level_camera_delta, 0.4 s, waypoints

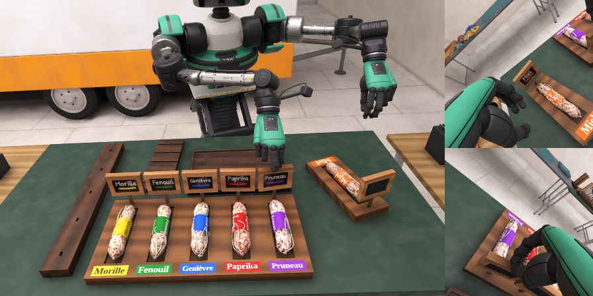R 112 511 643, -1 100 0, 0 0 -100, 0, tips 14 42 123, 21 52 124, 10 57 124, -10 41 57, -22 41 52. L 391 437 780, 0 100 -1, 1 1 100, 23, tips 15 -28 124, 24 -66 125, 6 -66 125, -10 -40 66, -22 -39 60. Base. Camera 1485, -3 57 82, 100 5 0

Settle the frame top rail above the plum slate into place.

R501496501498502500500t507536477i498484492m495484491r500500500l500501499 L500500501500500500499t501500500i500500500m499501500r500500500l500500500 B500500500
